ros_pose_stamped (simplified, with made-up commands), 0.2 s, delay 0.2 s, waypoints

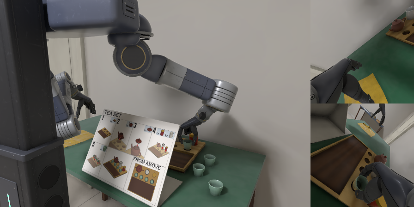R 501 -283 58, -1 0 -100, 5 100 0, 38, tips 15 20 124, 24 73 125, 7 75 125, -10 43 56, -22 42 51. L 422 289 156, 0 0 -100, -98 17 0, 96, tips 15 12 123, 21 -106 124, 4 -106 125, -13 -107 122, -28 -104 102. Base. Camera -430 -507 470, 90 39 -22, 40 -92 0
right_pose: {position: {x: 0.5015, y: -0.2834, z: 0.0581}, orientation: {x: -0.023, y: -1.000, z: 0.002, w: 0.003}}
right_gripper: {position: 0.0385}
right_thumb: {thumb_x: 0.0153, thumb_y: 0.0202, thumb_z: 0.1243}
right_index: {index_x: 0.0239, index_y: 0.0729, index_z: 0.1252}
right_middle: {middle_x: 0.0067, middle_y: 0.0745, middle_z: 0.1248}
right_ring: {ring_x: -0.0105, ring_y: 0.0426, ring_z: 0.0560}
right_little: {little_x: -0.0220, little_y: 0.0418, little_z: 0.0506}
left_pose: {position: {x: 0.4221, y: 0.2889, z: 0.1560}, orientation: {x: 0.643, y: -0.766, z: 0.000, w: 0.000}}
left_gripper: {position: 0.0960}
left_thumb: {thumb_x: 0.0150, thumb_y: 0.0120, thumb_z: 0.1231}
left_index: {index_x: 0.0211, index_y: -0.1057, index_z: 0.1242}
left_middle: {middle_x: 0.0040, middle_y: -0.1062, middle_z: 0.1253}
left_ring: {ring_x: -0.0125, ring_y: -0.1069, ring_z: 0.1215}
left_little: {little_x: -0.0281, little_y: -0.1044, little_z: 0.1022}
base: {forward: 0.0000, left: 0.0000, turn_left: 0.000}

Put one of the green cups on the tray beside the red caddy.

right_pose: {position: {x: 0.5013, y: -0.2839, z: 0.0459}, orientation: {x: -0.023, y: -1.000, z: 0.002, w: 0.003}}
right_gripper: {position: 0.0241}
right_thumb: {thumb_x: 0.0164, thumb_y: 0.0388, thumb_z: 0.1201}
right_index: {index_x: 0.0227, index_y: 0.0628, index_z: 0.1231}
right_middle: {middle_x: 0.0064, middle_y: 0.0637, middle_z: 0.1217}
right_ring: {ring_x: -0.0102, ring_y: 0.0425, ring_z: 0.0561}
right_little: {little_x: -0.0216, little_y: 0.0418, little_z: 0.0505}
left_pose: {position: {x: 0.4219, y: 0.2885, z: 0.1562}, orientation: {x: 0.643, y: -0.766, z: 0.002, w: 0.000}}
base: {forward: -0.0003, left: 0.0002, turn_left: 0.000}
